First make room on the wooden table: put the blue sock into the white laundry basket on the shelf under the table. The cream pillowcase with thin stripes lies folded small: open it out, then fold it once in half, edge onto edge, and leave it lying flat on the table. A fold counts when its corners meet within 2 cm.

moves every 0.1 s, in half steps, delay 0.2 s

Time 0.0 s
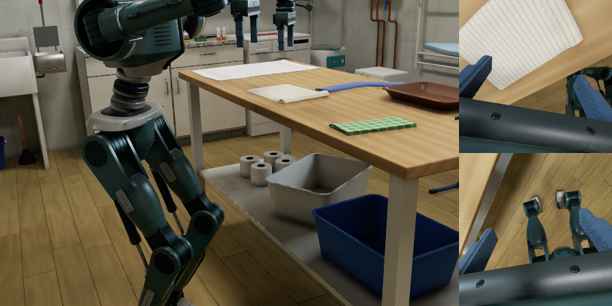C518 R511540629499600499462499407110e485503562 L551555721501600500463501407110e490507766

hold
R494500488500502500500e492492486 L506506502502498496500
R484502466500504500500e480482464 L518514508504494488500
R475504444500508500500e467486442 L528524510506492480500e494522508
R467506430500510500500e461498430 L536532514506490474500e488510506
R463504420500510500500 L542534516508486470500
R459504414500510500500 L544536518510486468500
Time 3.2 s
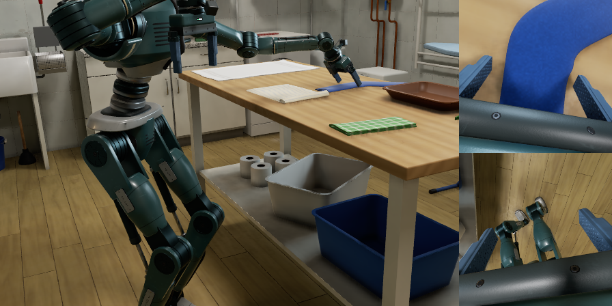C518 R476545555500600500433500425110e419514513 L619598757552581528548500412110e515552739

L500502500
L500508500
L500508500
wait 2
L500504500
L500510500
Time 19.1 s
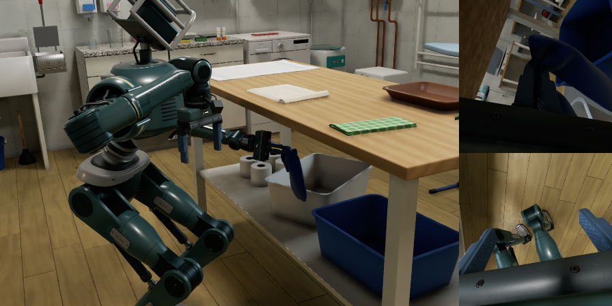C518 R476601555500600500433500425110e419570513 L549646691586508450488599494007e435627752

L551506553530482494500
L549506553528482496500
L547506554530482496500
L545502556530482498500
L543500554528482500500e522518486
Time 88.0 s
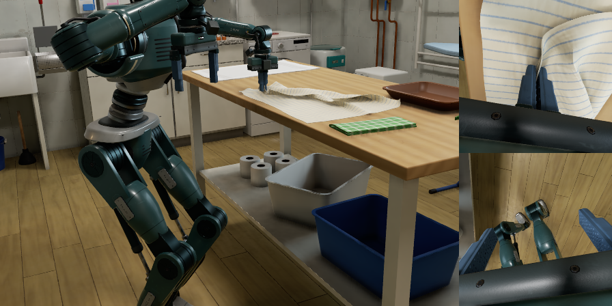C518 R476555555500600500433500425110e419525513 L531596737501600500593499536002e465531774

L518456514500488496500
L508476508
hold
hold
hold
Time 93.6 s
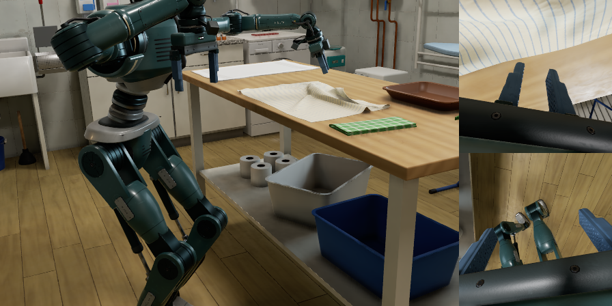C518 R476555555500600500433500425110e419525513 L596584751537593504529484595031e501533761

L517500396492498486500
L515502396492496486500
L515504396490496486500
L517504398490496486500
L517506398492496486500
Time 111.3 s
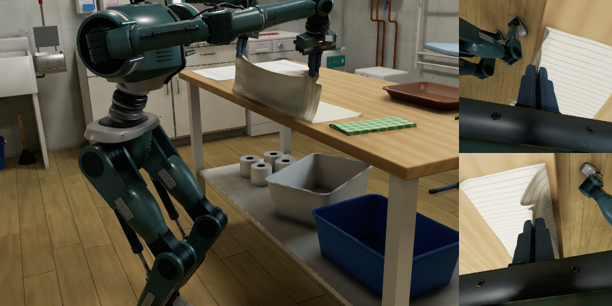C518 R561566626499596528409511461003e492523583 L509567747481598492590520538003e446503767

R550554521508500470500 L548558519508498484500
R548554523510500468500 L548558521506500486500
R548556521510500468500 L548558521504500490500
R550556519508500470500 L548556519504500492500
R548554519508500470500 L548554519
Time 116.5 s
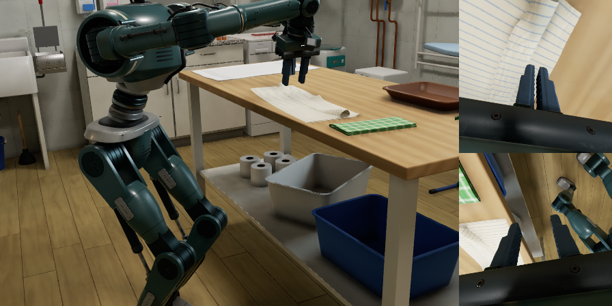C518 R540563589490596525408500461040e477521545 L559585748505600502592495539001e484527769

L495496398504500494500
L497496396504500494500
L501496398502500494500e556534471
L503498400502500494500e562528461
L505500398502500494500e565534451
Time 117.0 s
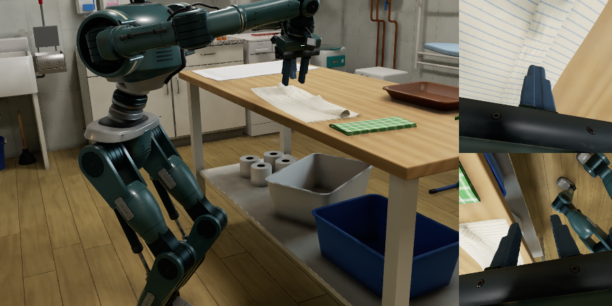C518 R540563589490596525408500461040e477521545 L558583719511599505591488539000e494534765

L507502396504500494500
L511504398504500494500
R500500500 L513504398502502492500
L515504400502500492500
L519506400504500492500
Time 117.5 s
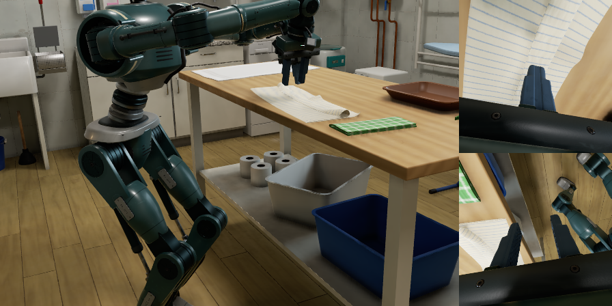C518 R540563589490596525408500461040e477521545 L560583690517598507590481539000e513544750

L521508398504500492500e553506409
L521510400502500492500e545492414
L523508400502500492500e539496408
L525508400502500492500e531502406
L523510404502500492500
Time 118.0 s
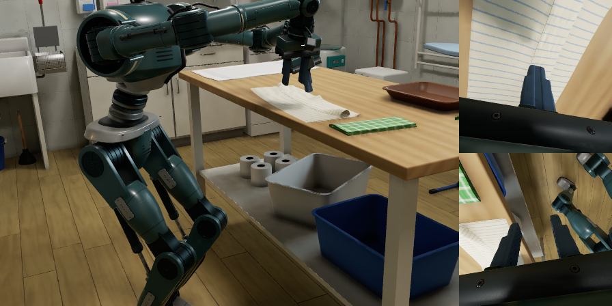C518 R540562589490596525408500461040e477521545 L565585662524596510589474538000e528548726

L521510410502500494500
L519514428502502494500
L519520450
L520530470
L518536482
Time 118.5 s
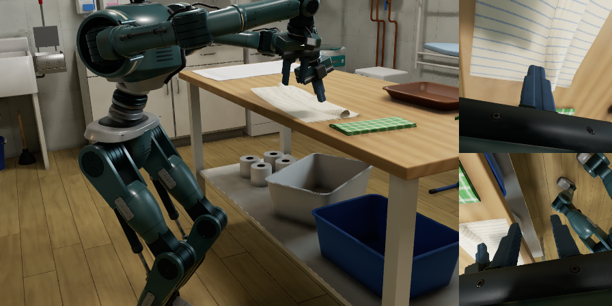C518 R540562589490596526408500461040e477521545 L571588636530594513587467537000e534548701

L516536488
L514532492
L508520498
L502508500
L500500500
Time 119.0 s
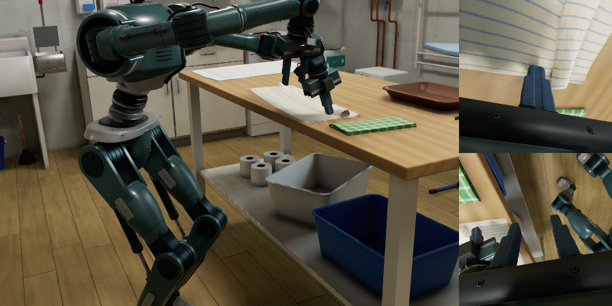C518 R540562589490596525408500461040e477521545 L575597631531594513587466537000e533551695

hold
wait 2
L512500502498498504500
L524500506494498512500
L528500506492500514500
L526498506494502512500
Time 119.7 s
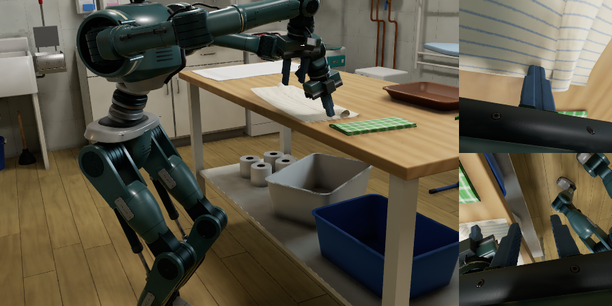C518 R540562589490596526408500461040e477521545 L577597631530595513587468537000e533551695

L526496508496502510500
L528494510498500504500
L532492514504500492500
L534488518508500482500
L532490518508500480500
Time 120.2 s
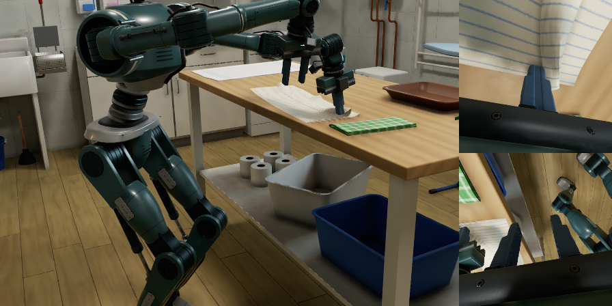C518 R540562589490596526408500461040e477521545 L584597633520598508590478538000e534549693

L530492518506500482500
L528496520504500490500
L526500522502498496500
L526504522
L528506522
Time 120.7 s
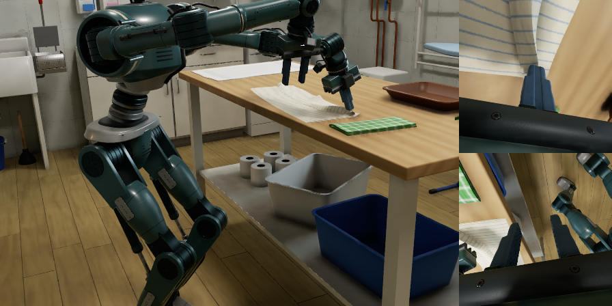C518 R540562589490596526408500461040e477521545 L593594638534593514586463536000e534547695

L526508522
L522506520
L514504512
hold
L500500500
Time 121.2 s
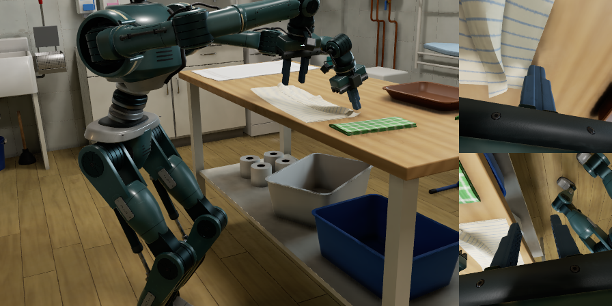C518 R540562589490596526408500461040e477521545 L600596644534593514585463537000e534547695

hold
L498496502500500500540
L490478506500500500540
L482458510500502500540
L476458510502510502540
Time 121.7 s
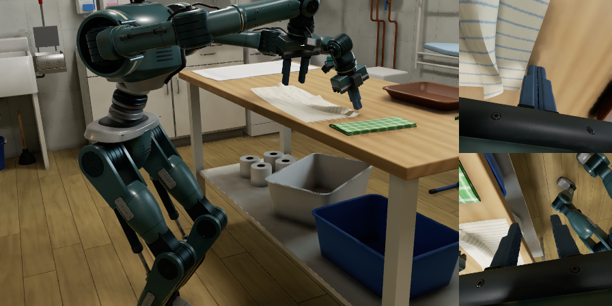C518 R540562589490596526408500461040e477521545 L600595645534593514585463537004e534547696

L472468508504520504540
L474480506504528506540
L478488504506532508540
L478494502506532508536
L476494502506532506500
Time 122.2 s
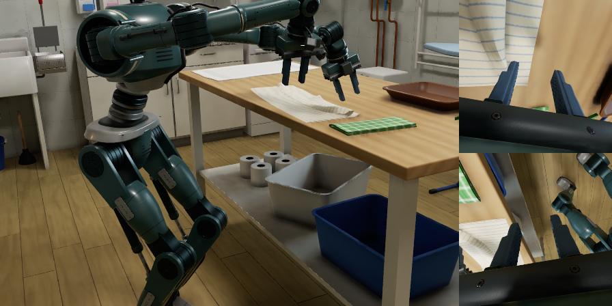C518 R540562589490596526408500461040e477521545 L594586647534593511591465521049e534543704

L476494506506534506500
L476494504506534508500
L476494504506532508500
L478496504506532506500
L476498504506534506500
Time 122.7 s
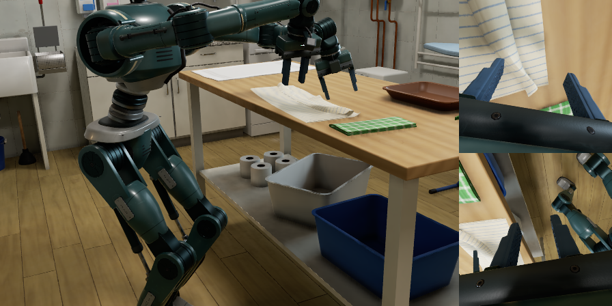C518 R540562589490596526408500461040e477521545 L587585648531595507595470488081e534542710

L476498502506534508500
L478500504508532508500
L478502504506532506500
L478504502506534506500
L478504504506534508500
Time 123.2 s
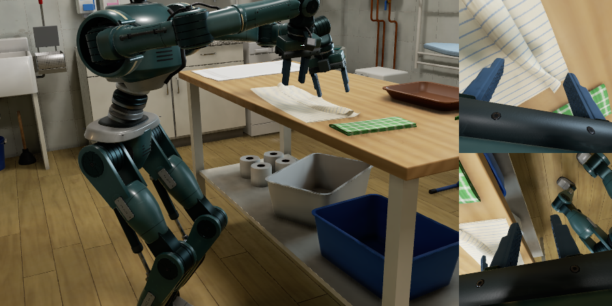C518 R540562589490596526408500461040e477521545 L581584649526596504588478457081e533541714

L478506504506534508500
L480508504506534506500
L478510502506532506500
L478510502506532508500
L480510504506534508500
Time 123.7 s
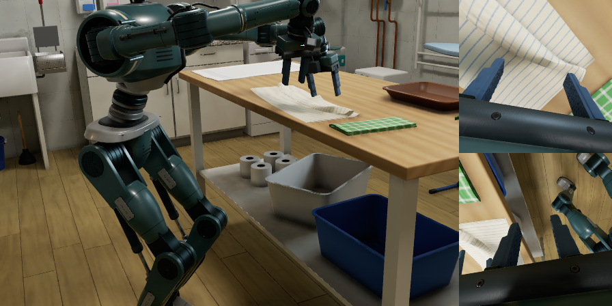C518 R540562589490596526408500461040e477521545 L575586650522598502570486430081e532541717

L480510504506534508500
L480512504506532506500
L482512504506530506500
L486512502506528506500
L492510502504522506500
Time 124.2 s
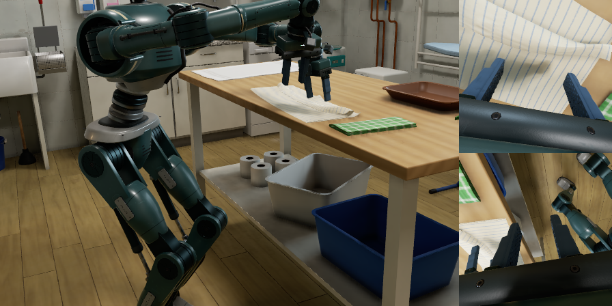C518 R540562589490596526408500461040e477521545 L569589651516599503545495411081e532542719

L492514502502514504500
L494520502
L496524502500502500500
L500526502
L502530502
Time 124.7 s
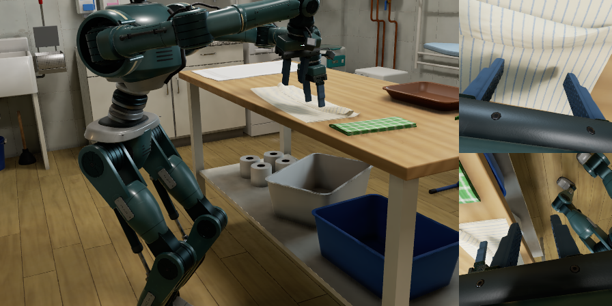C518 R540562589490596526408500461040e477521545 L567593652513599504531499405081e531543720

L502528502
L502516500
hold
hold
L500502500
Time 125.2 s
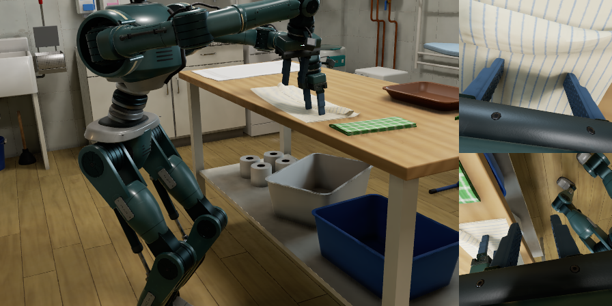C518 R540562589490596526408500461040e477521545 L567599652513599504531499405081e531546720

hold
L502498500
L506496502
L518496506
L532498512
L538500512
L538500512
L536498512
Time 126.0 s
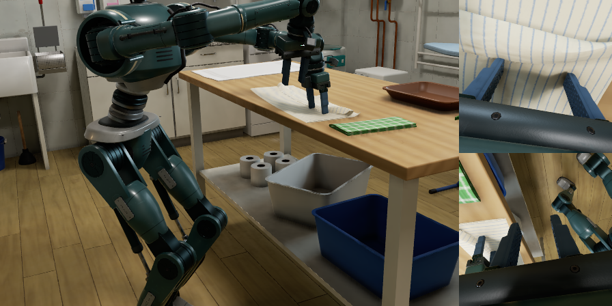C518 R540562589490596526408500461040e477521545 L571599654513599504531499405081e531545720

L538498512
L538500512
L538500514
L538500514
L536500512
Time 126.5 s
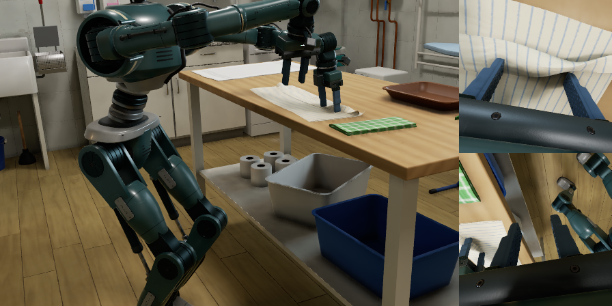C518 R540562589490596526408500461040e477521545 L581599657513599504531500405081e532544717

L536500512
L532500510
L520500506
hold
hold
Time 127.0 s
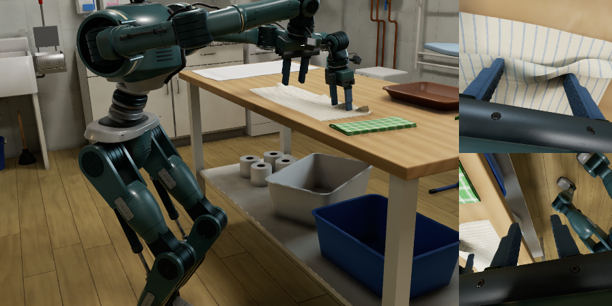C518 R540562589490596525408500461040e477521545 L591599660513599504531500405081e533544713

hold
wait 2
L502484502
L504466502
L500456500
L494456500
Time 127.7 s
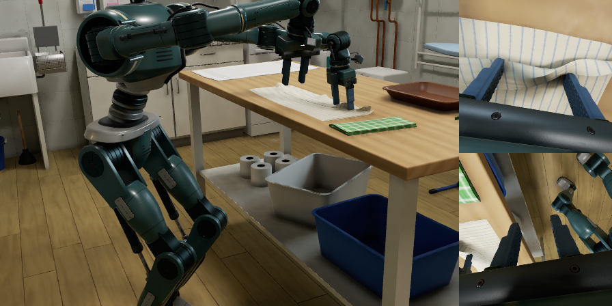C518 R540562589490596526408500461040e477521545 L592597661513599504531500405081e533543713

L490458500
L490468498
L494482498
L498494498
hold
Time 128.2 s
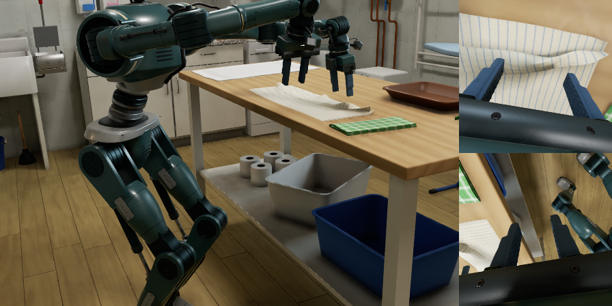C518 R540562589490596526408500461040e477521545 L591586661513599504531500405081e533538714

hold
L502500496498492496470
L506500492496484494500
L508498488494476492500
L510496484492472490500
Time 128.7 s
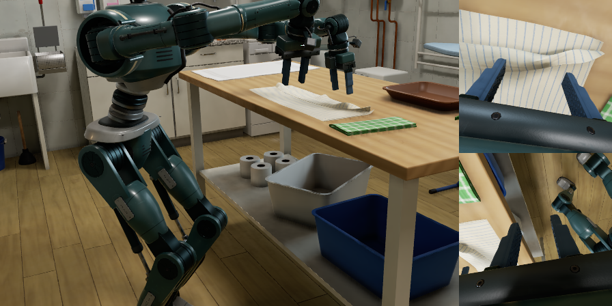C518 R540562589490596526408500461040e477521545 L591585660515599503535498406072e533538714

L510496482492468488500
L510498482492468488500
L512498482492468488500
L512496484492466488500
L510496484492466488500
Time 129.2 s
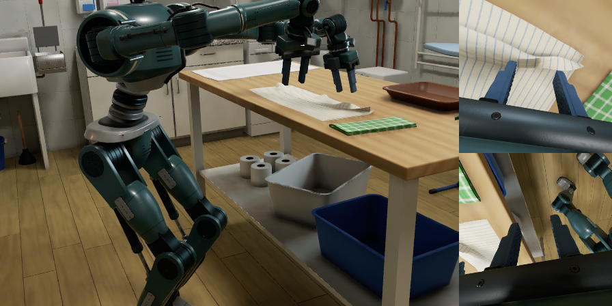C518 R540562589490596526408500461040e477521545 L594584655524597501559487420051e533539713

L510496484492468488500
L510498484492468488500
L512498484490466488500
L512500484490466488500
L510500484492468490500
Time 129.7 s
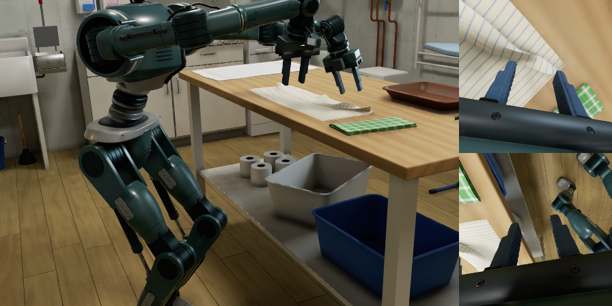C518 R540562589490596526408500461040e477521545 L597583651534594503579473444051e534540711

L510500484492468490500
L510502484492466488500
L510502486492466488500
L510504486492468488500
L512504486492468488500
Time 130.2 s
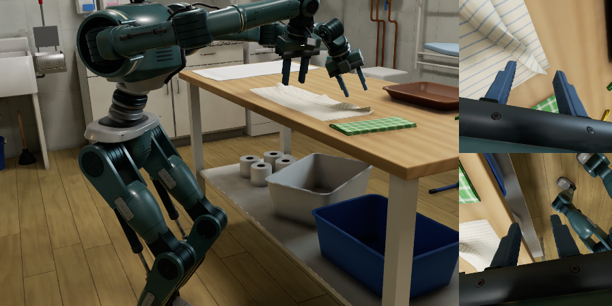C518 R540562589490596526408500461040e477521545 L600583646543590507588460475051e534541706

L510504486492468488500
L510504486492466488500
L510506486492466488500
L510506488492468490500
L508506490494470490500
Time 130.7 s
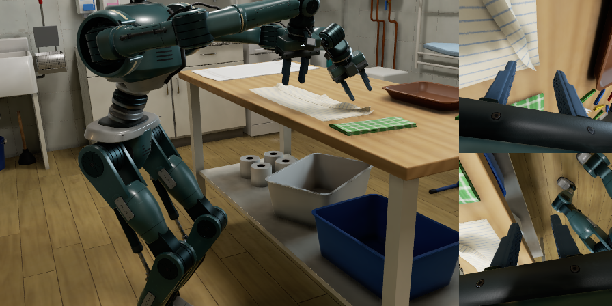C518 R540562589490596525408500461040e477521545 L602584642550586514586449507051e535542699

L508506492494472490500
L508506494494478492500
L510510496496486494500
L512516496
L514522500500498500500
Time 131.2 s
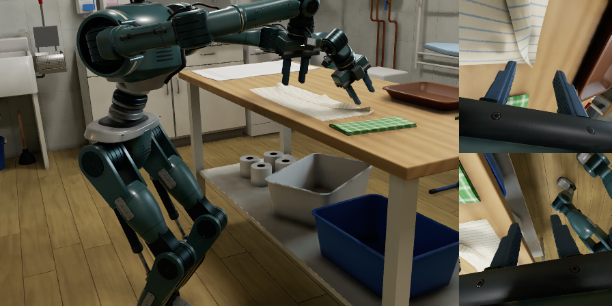C518 R540562589490596525408500461040e477521545 L605586640552582521577443531051e534544692

L516524504
L516526506
L516524506
L510514504
hold
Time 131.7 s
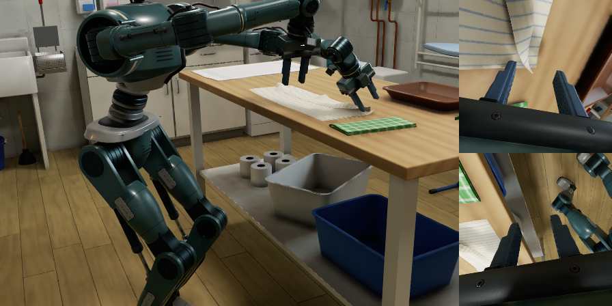C518 R540562589490596526408500461040e477521545 L609593641552582522576443532051e534546688

hold
L496504500500500498460
L494508500500500500460
L494508500500500500460
L496508500500500500462
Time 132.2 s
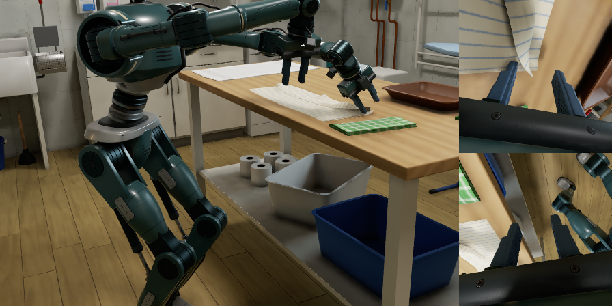C518 R540562589490596526408500461040e477521545 L609594641553582522575443532043e534547688

L496508502
L496506500
L498502500
hold
hold
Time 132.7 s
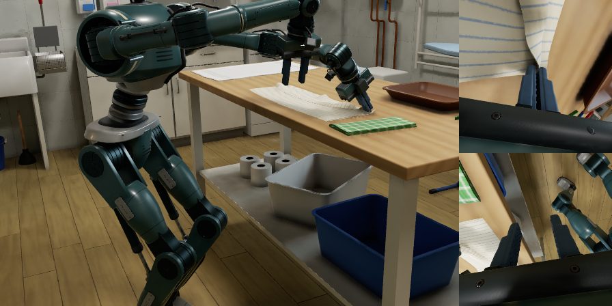C518 R540562589490596526408500461040e477521545 L608596641553582522576443532002e534548689

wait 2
L496482500496500506500
L490464498494500514500
L488456498492500518500
L486456498492500520500
L482454498492500520500
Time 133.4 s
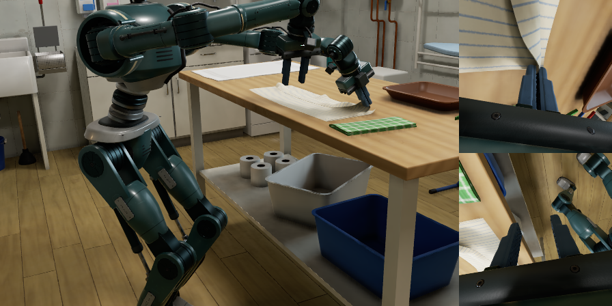C518 R540562589490596526408500461040e477521545 L607591641547586519579449534002e534546690

L476452496492500520500
L470452496492500520500
L468454496492500518500
L468460496492500516500
L474466498494500514500
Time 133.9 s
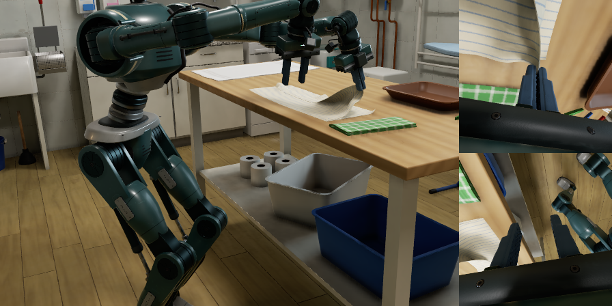C518 R540562589490596526408500461040e477521545 L600578640530595513587467537002e535539690

L486482500
hold
L500500500500500502500
hold
hold
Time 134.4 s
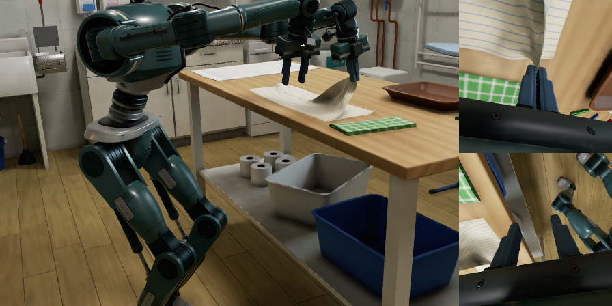C518 R540562589490596526408500461040e477521545 L596573640522597509589476538002e535536691

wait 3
L520508504502500492500
L538518508506498486500
L544524508508498484500
L542526508508500482500
L536528506506500484500
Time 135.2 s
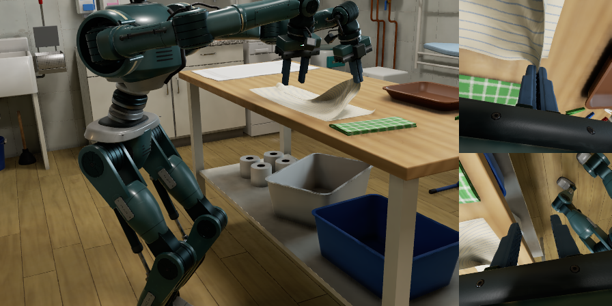C518 R540562589490596525408500461040e477521545 L600574641527596511588471538002e535536689

L528532504504500486500
L520536502504500486500
L514538502506500488500
L512538500506500490500
L512538500504500488500
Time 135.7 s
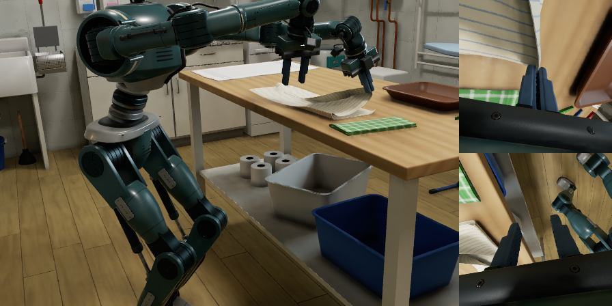C518 R540562589490596526408500461040e477521545 L609583642541590517582456536002e535539687

L510536500504500488500
L508534500504500490500
L506520498
hold
hold
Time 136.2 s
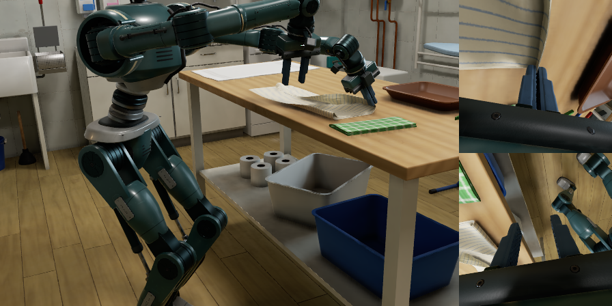C518 R540562589490596525408500461040e477521545 L612593642550584521578446533002e534545686

hold
hold
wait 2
L506496504500500500528
L512492506
L514494506
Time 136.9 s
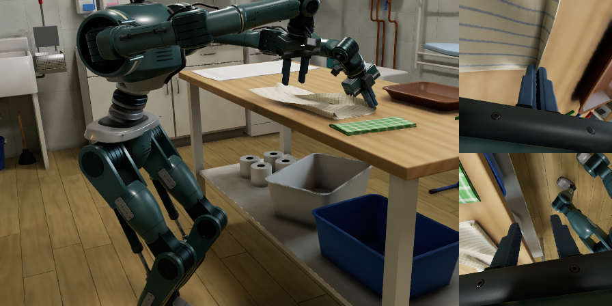C518 R540562589490596526408500461040e477521545 L612593642550584521577446533004e534545686

L516498506
L514500506
L510504504
L506504502
hold
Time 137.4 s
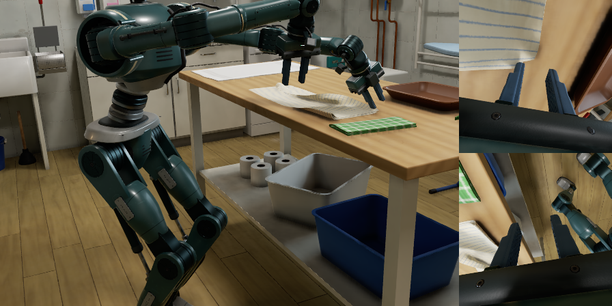C518 R540562589490596526408500461040e477521545 L616593644550584521577446533030e534544684

hold
hold
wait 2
L492476496500500500510
L480454494e504490522
L464444506502500498500
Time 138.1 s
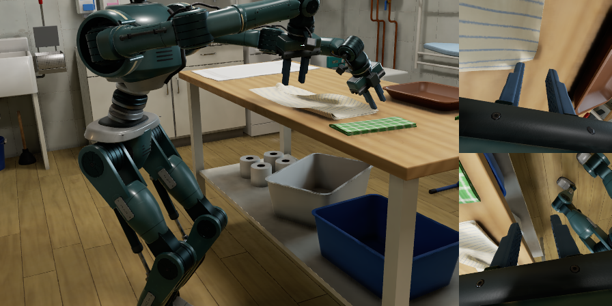C518 R540562589490596526408500461040e477521545 L616593644550584521577446533030e533544683

L450450525502500496500
L440464547502500496500
L433482565504500494500
L431490573504500494500
L429490575504500494500
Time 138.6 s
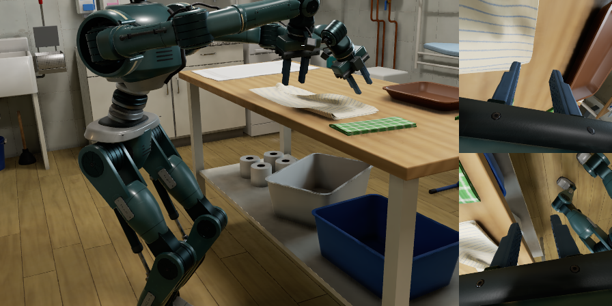C518 R540562589490596526408500461040e477521545 L604580650553582521575443532040e535542699

L429492575504498494500
L431496575504498496500
L431502575504500496500
L431510575
L435518575502498500500
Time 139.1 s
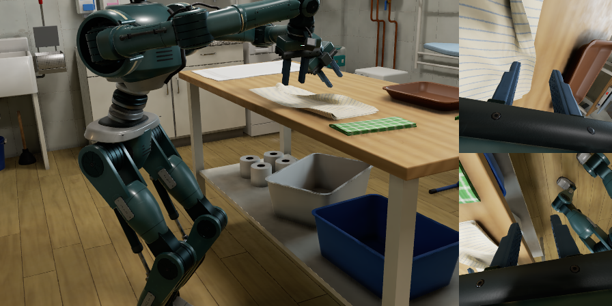C518 R540562589490596526408500461040e477521545 L585577670558578524571437531040e529543726

L437524575
L439528575
L445530569
L459530556
L474528544
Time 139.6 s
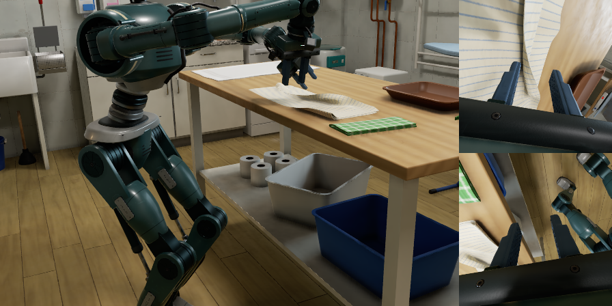C518 R540562589490596526408500461040e477521545 L567583691559577525570436530040e515542748

L492528534
L504530528
L512532524500500500500
L514528520
L508516512
